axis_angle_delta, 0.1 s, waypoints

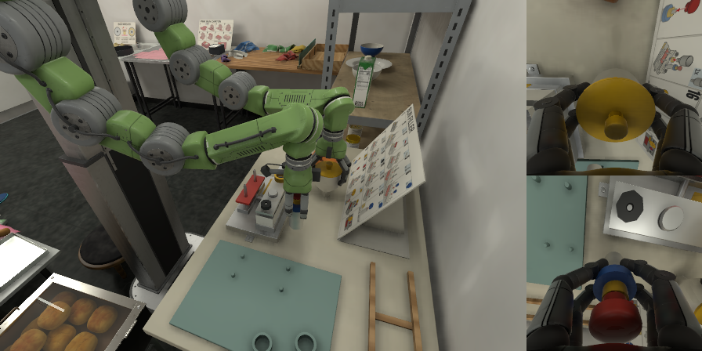R 569 -44 125, 1 0 -100, -22 98 0, 15, tips 19 -15 145, 18 16 145, -18 17 146, -18 -16 145. L 616 175 82, 0 0 -100, 100 0 0, 70, tips 19 45 146, 18 -41 146, -18 -41 146, -18 45 146. Camera 682 -530 633, -31 72 -62, 93 35 -5

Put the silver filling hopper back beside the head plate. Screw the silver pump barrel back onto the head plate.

right position: -5.9 3.8 7.5; rotation: -0.01 0.01 1.00 51.8; gripper: 0.1; thumb: 0.0 1.3 -0.6; index: 0.0 -2.0 -0.9; middle: 0.0 -2.2 -1.0; ring: 0.0 2.1 -0.9
left position: 0.0 0.0 0.1; rotation: -0.35 -0.50 -0.79 0.2; gripper: 5.5; thumb: 0.0 -1.6 -0.2; index: 0.0 2.5 -0.5; middle: 0.0 2.6 -0.5; ring: 0.0 -2.9 -0.5
